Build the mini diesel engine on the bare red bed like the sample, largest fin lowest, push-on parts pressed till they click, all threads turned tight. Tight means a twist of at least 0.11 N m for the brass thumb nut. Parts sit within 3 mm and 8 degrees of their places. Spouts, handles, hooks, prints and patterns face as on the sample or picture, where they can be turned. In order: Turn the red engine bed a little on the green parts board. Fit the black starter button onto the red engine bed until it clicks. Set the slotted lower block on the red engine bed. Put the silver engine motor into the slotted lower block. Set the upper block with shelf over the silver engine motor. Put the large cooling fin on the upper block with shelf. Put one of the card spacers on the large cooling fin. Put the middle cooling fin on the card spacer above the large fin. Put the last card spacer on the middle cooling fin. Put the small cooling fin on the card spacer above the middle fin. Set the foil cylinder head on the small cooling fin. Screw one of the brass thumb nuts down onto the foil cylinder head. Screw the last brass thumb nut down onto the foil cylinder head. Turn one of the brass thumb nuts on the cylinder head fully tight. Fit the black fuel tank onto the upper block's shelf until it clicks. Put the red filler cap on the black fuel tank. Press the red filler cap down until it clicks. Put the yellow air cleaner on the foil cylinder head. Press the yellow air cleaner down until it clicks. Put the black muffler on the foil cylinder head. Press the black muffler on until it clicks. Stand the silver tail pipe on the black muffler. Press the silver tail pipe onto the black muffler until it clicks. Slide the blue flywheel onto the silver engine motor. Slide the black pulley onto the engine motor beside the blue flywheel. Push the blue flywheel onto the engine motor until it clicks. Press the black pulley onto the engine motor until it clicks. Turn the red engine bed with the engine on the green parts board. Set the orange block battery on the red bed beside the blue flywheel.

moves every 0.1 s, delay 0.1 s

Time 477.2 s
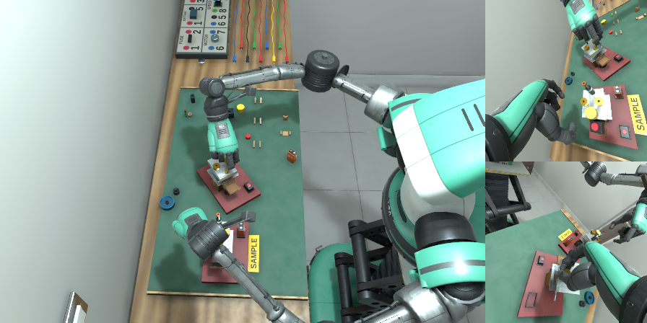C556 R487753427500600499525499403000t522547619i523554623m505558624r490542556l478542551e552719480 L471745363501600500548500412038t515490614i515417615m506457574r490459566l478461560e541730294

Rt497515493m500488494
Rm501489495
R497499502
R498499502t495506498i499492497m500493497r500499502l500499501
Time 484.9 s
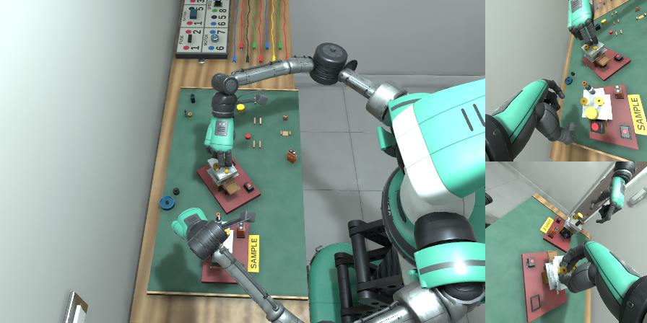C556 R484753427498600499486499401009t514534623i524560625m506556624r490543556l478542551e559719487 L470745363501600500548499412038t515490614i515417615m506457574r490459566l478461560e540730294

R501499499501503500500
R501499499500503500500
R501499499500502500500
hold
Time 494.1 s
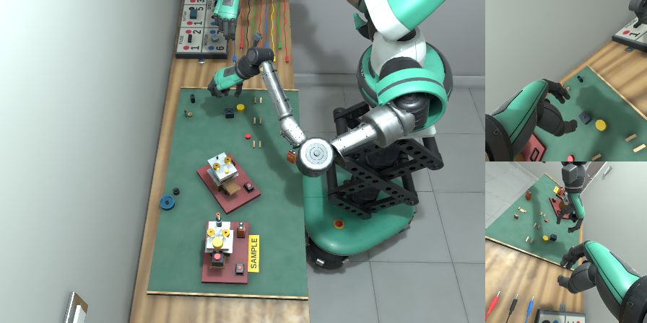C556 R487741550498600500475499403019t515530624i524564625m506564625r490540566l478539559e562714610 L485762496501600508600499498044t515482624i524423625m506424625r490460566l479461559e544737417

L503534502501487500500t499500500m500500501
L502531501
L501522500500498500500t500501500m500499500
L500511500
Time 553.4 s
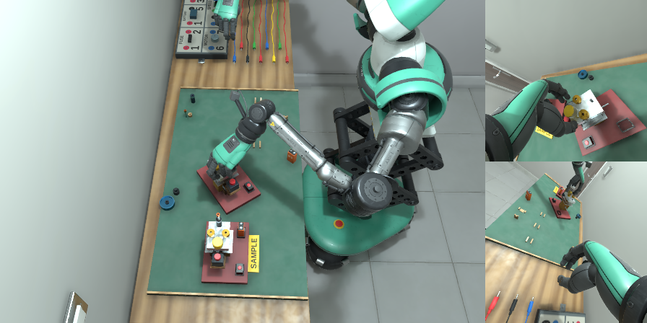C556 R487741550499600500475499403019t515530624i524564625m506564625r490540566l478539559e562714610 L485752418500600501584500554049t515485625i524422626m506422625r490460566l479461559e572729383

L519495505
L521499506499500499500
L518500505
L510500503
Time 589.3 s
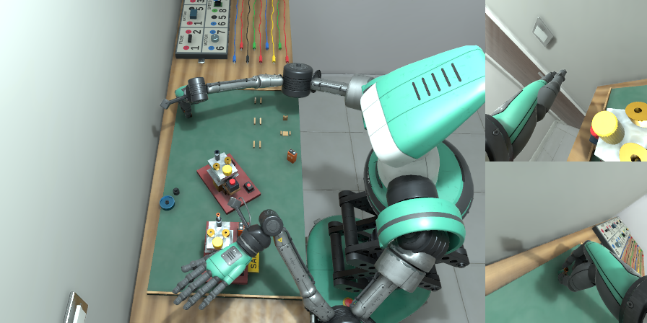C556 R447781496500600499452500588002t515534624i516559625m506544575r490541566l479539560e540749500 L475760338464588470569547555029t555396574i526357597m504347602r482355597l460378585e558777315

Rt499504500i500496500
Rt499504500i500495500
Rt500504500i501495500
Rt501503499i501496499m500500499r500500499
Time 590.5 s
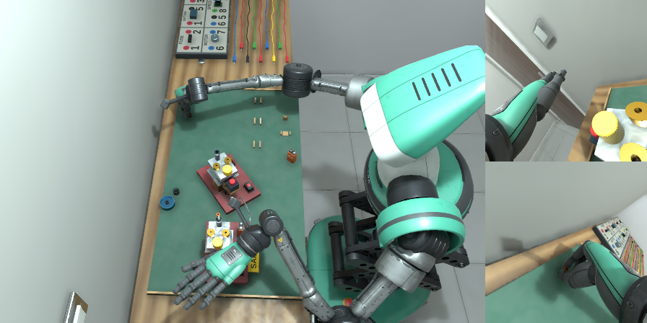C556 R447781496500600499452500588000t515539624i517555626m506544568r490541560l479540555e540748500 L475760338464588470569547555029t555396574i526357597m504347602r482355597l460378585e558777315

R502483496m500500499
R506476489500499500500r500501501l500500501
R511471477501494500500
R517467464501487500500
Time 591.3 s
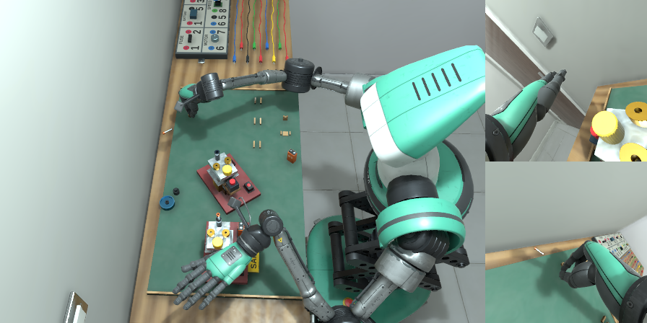C556 R457759474497600501430497571000t515541624i517552625m506544568r490542560l479540555e541743503 L475760338464588470569547555029t555396574i526357597m504347602r482355597l460378585e558776315

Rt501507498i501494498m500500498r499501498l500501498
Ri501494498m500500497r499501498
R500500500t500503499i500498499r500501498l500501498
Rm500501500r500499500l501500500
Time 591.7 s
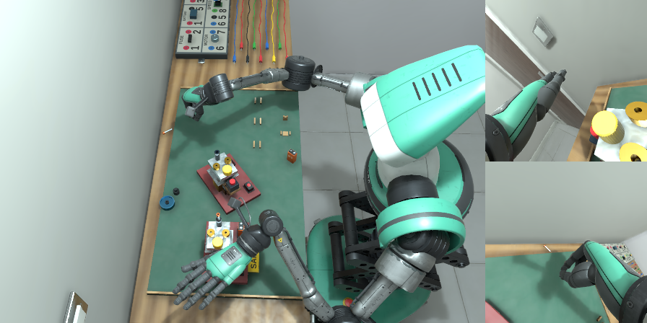C556 R459758471497600502426497567000t515541624i517552625m506544565r490542558l478541553e541743503 L475760338464589470569547555029t555396574i526357597m504347602r482355597l460378585e558777315

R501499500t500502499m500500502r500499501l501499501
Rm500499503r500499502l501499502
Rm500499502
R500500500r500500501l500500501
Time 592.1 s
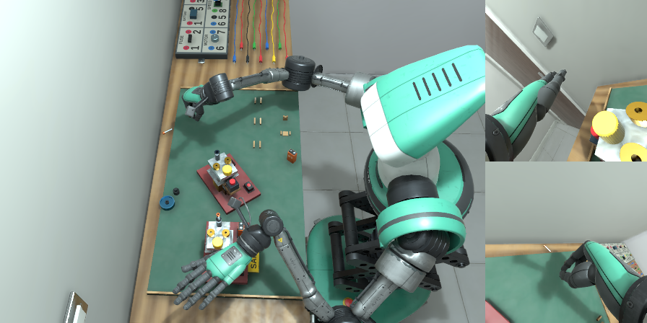C556 R459757471497600502426497567000t515541624i517553625m506544567r490541559l479540554e541743503 L475760338464588470569547555029t555396574i526357597m504347602r482355597l460378585e558776315

Rm500500501r500500501l500500501
Rt500503499
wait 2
Rt500500501i500502501
Rt499487503i498517504m500500501
Rt500473503i498532503m500500502r500500502l501499501
Rt501457500i498546498m500501503r500498503l500500502
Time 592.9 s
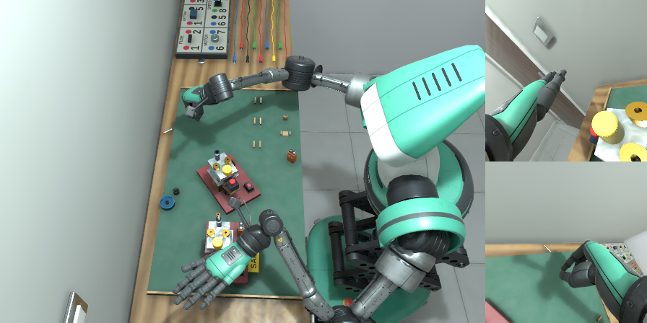C556 R459757471498600502426497567004t515534626i515563628m506544569r490541561l478540555e541743503 L475760338464588470569547555029t555396574i526357597m504347602r482355597l460378585e558776315

Rt501462498m500501503r500498504l500500503
Rt500473496i501521496m500500504r500499503l500500503
hold
Rt500494498i501503499r500501501
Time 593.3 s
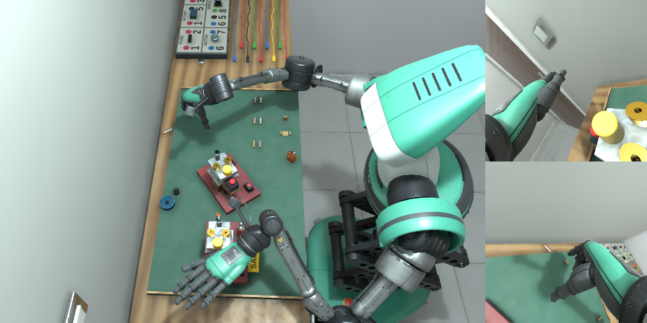C556 R459757471497600502426497567067t515491624i515603624m506544573r490539565l478540558e541743503 L475760338464588470569547555029t555396574i526357597m504347602r482355597l460378585e558776315

Rr500501501l500499501
R499501501t500504501i500497501
R496504502t500510501i500491501
R492508503499501500500t500515501i500488501
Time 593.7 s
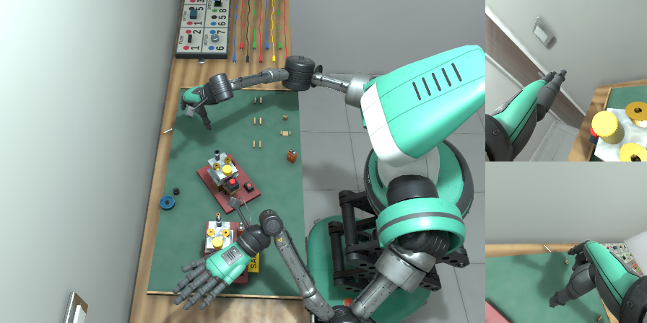C556 R459758471497600502426497567068t515490624i515602625m506544574r490540566l478539559e541743503 L475760338464588470569547555029t555396574i526357597m504347602r482355597l460378585e558776315

R489510504499503501500t500513498i500489497
R489511504498504501500t500511492i500490491
R489511504498505501500t500512484i500489484
R489511505497505501500t501510485i501490485
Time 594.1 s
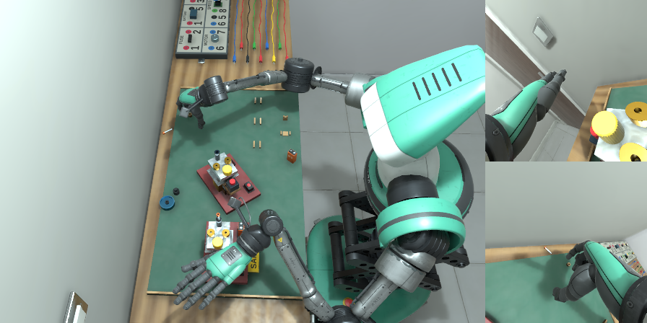C556 R454762473497600500429498570041t516508620i515585620m506544574r490540566l478539559e540745501 L475760338464588470569547555029t555396574i526357597m504347602r482355597l460378585e558776315

R489511505497505501500t501510490i501490491
R489511505497505501500t501511496i501490497
R489511505498505501500t501510499i501489500
R489511505498505501500t501510499i501490500
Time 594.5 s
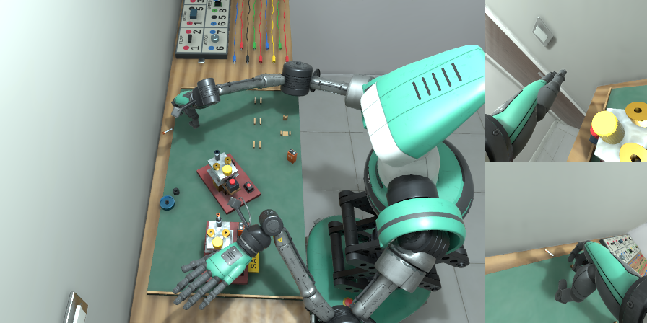C556 R450767475496600496434501575021t517522607i517571608m506544574r490540566l478539559e539746498 L475760338464588470569547555029t555396574i526357597m504347602r482355597l460378585e558776315

R489511504497505502500i501495500
R489511504497505502500t500504500i500497500
R489510505498505502500t499498500i500499499
R489510505498505501500t500497499i501495498m500500499r500500499l501500499
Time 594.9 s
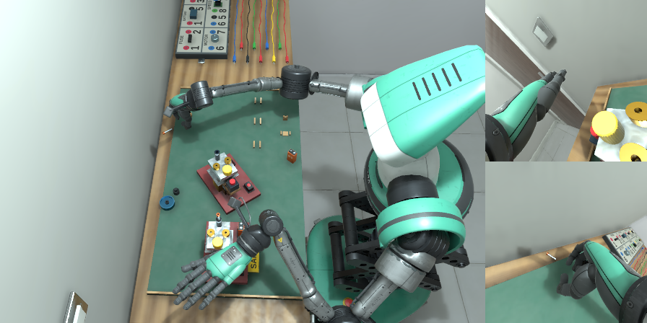C556 R445772477494600493440502580009t517530607i518564608m507544574r490540566l478539559e538747495 L475760338464588470569547555029t555396574i526357597m504347602r482355597l460378585e558776315

R489511504497505501500t500499500i500499500m500500501r500499500l501500500
R489511504497505501500t501500500m500500501r500500501
R489511504498505502500t500503500i500499500m500500499r500500499l500500499
R489510505498505502500i500501500m499500500r500501500l500500501
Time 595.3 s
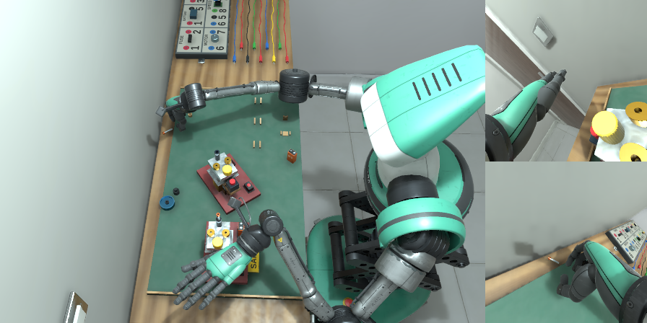C556 R440777478492599489446505584010t518528606i518562608m507544574r490540566l479539559e536747491 L475760338464588470569547555029t555396574i526357597m504347602r482355597l460378585e558776315

R489511505498505502500i500499500l500500501
R489510505498504502500t500502500i500501500m500500501r500500501l500500501
R490510504499503501500
R491508504t500501500
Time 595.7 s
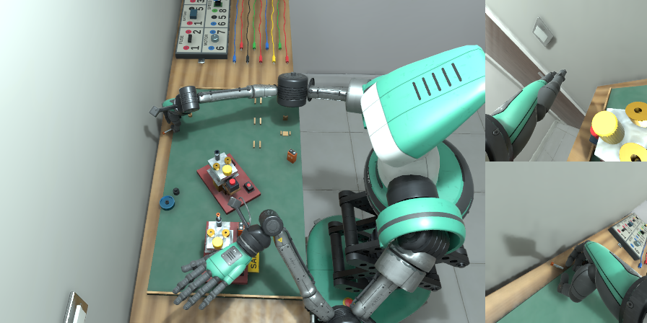C556 R435781480489599487451506587007t517531606i518562608m506544574r490540566l479539560e535747486 L475760338464588470569547555029t555396574i526357597m504347602r482355597l460378585e558776315

R494505502
R498501501
hold
hold
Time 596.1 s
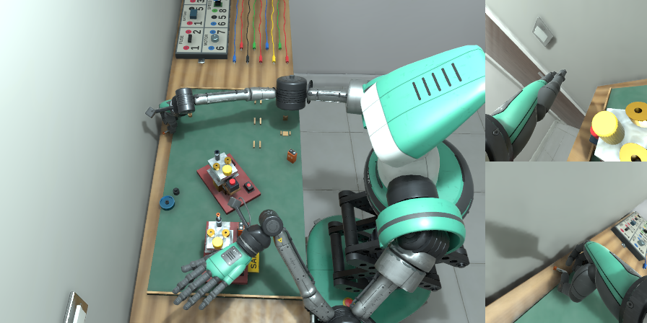C556 R433783481489599487452506587007t517532606i518563607m506544574r490540566l479539560e534746484 L475760338464588470569547555029t555396574i526357597m504347602r482355597l460378585e558776315

hold
R498504500
R496508500
R495510500
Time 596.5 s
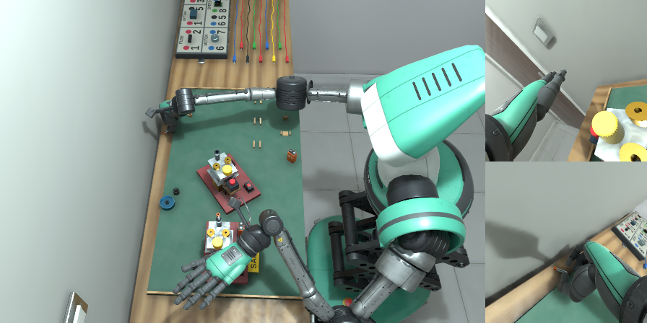C556 R433785481489599487452506587007t517532606i518563607m506544574r490540566l479539560e534746483 L475760338464588470569547555029t555396574i526357597m504347602r482355597l460378585e558776315

R496510500500499501500
R497511500
R499510500
R500506500
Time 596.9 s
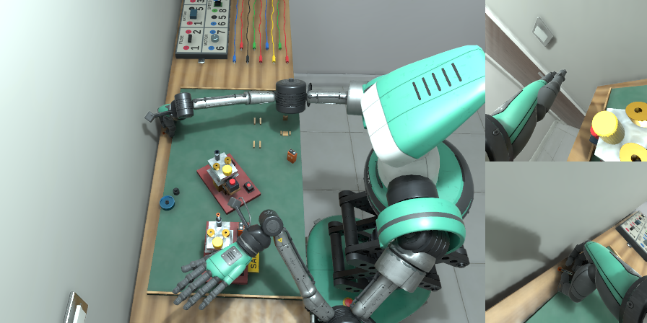C556 R431789481489599487451506587007t517532606i518563607m506544574r490540566l479539560e534747481 L475760338464588470569547555029t555396574i526357597m504347602r482355597l460378585e558776315

hold
hold
R500499500
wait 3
R500500500
hold
R500501500
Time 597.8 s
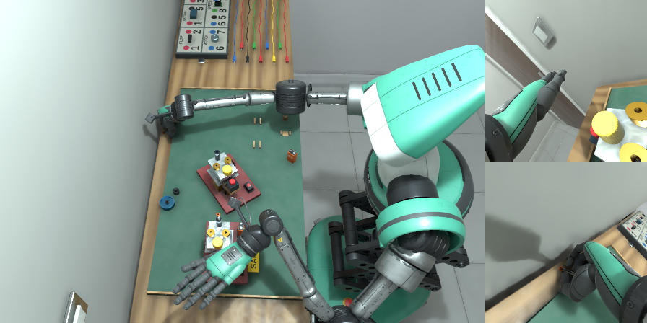C556 R431790481489599487451506587007t517532606i518563607m506544574r490540566l479539560e534747481 L475760338464588470569547555029t555396574i526357597m504347602r482355597l460378585e558776315

hold
R501501500
R501502500
hold
R500500500t500499501
hold
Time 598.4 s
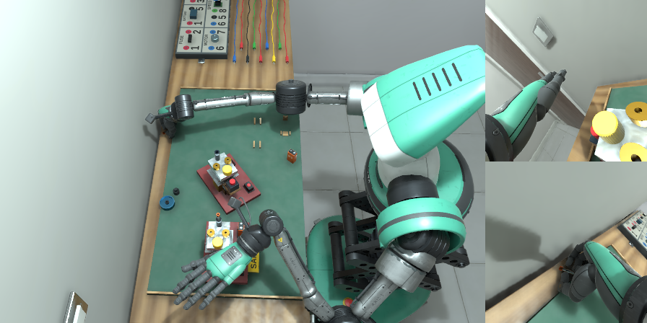C556 R431790481489598487451506587007t518532606i518563607m506544574r490540566l479539560e534748481 L475760338464588470569547555029t555396574i526357597m504347602r482355597l460378585e558776315

hold
hold
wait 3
R500499500499504502500t499499500
R500499500499509503500
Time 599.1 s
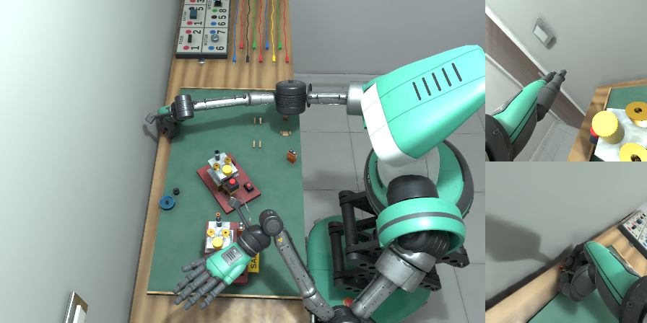C556 R431790481488598487452506588007t518531607i518563607m506544574r490540566l479539560e534748481 L475760338464588470569547555029t555396574i526357597m504347602r482355597l460378585e558776315

R500499500499511504500
R500500499499511505500
hold
R500501500500503501500t501501500
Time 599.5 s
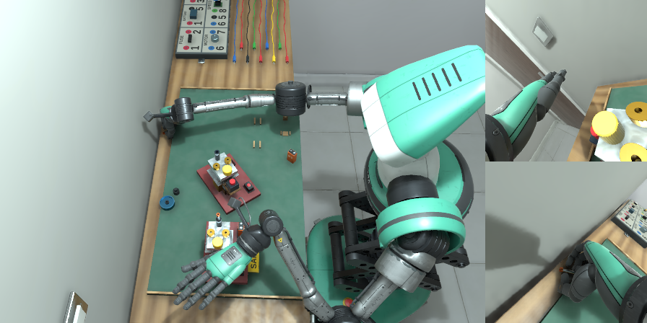C556 R431790481481597487465505593008t517531607i518563607m506544574r490540566l479539560e534748480 L475760338464588470569547555029t555396574i526357597m504347602r482355597l460378585e558776315

R500501501
hold
R501501501
hold
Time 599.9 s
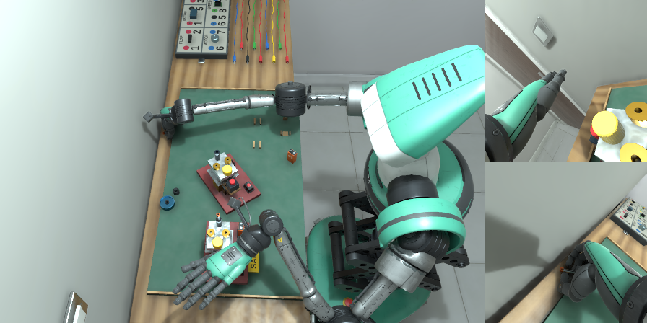C556 R431791481481597488465505594007t518531607i518563607m506544574r490540566l479539560e534748479 L475760338464588470569547555029t555396574i526357597m504347602r482355597l460378585e558776315

R501501500
R500501500
R500502500
hold
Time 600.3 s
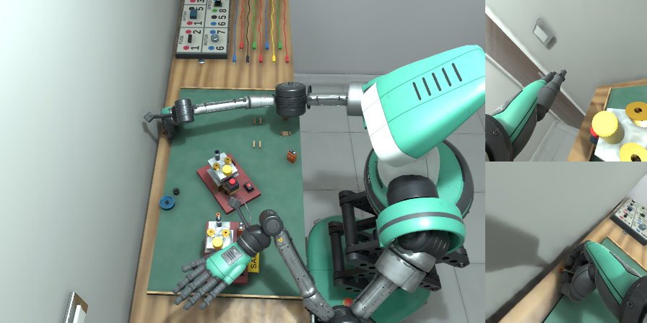C556 R431791481480597488465505594007t518532606i518562607m506544574r490540566l479539560e534748479 L475760338464588470569547555029t555396574i526357597m504347602r482355597l460378585e558776315

R500502500i500500501
R500500500
Rt499499500i499501502
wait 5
R500501500501500501500
R500501500502500501500
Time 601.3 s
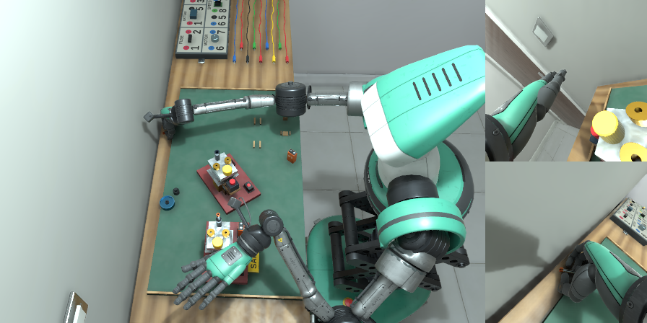C556 R431791481480597488465505594007t517531606i518562608m506544574r490540566l479539560e534749480 L475760338464588470569547555029t555396574i526357597m504347602r482355597l460378585e558776315

R501502500503500501500
R501502500503500501500
R500500500500500500500t500501500
Ri500501500
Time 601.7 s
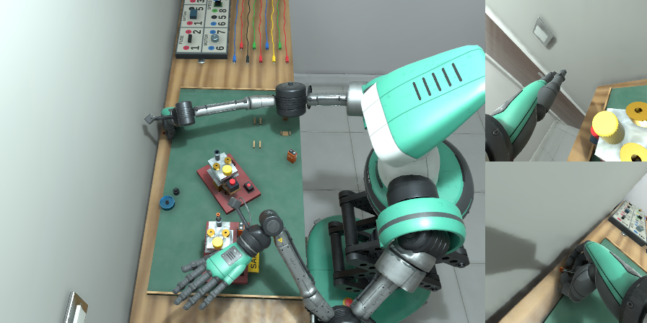C556 R431791481479597491465501594007t518531606i518563608m506544574r490540566l479539560e534749480 L475760338464588470569547555029t555396574i526357597m504347602r482355597l460378585e558776315

R500500499500500500500
hold
Rt500499500
hold
